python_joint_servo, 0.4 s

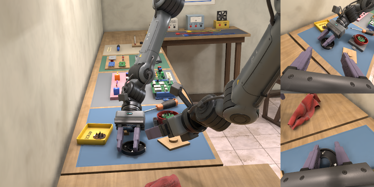R joints 38 10 -110 41 6 27 -132, 421 43 28, 15 82 -55, 98 -19 0, 41. L joints 28 55 -105 96 27 6 -138, 321 147 132, 50 -71 -50, -82 -57 1, 80. Torso joints 669. Base. Camera 425 1007 544, -5 -94 -33, -100 7 -4
right.servo_j([0.664, 0.177, -1.919, 0.718, 0.113, 0.463, -2.300])
right.gripper.move(0.041)
left.servo_j([0.490, 0.951, -1.836, 1.677, 0.467, 0.098, -2.404])
left.gripper.move(0.080)
torso.move(0.669)
base.move(0.000, 0.000, 0.000)

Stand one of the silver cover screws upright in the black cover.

right.servo_j([0.645, 0.214, -1.885, 0.788, 0.138, 0.365, -2.281])
